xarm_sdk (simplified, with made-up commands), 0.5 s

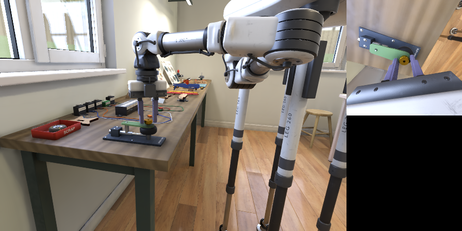R 606 78 77, -1 1 -100, -100 -9 1, 31. Base. Camera 673 672 252, -23 -94 -26, -97 24 2
arm.set_servo_cartesian([605.7, 77.7, 76.7, 179.4, 0.4, -85.0])
arm.set_gripper_position(241)
base.move(0.0, 0.0, 0.0)

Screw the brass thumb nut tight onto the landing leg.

arm.set_servo_cartesian([605.6, 77.4, 76.6, 180.0, 0.6, -21.7])
base.move(0.1, 0.0, 0.0)
